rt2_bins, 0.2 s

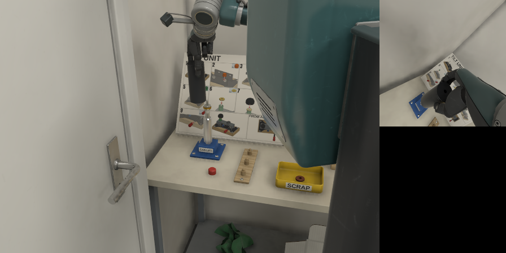R 641 107 305, 3 0 -100, 100 0 3, 42, tips 15 17 124, 24 75 125, 6 75 125, -10 43 56, -22 42 51. Base. Camera -420 279 666, 88 -12 -46, -16 -99 -4

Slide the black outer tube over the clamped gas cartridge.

0 142 110 130 128 128 128 182 128 128 128 128 128 128 128 128 128 128 128 128 128 128 128 128 128 128
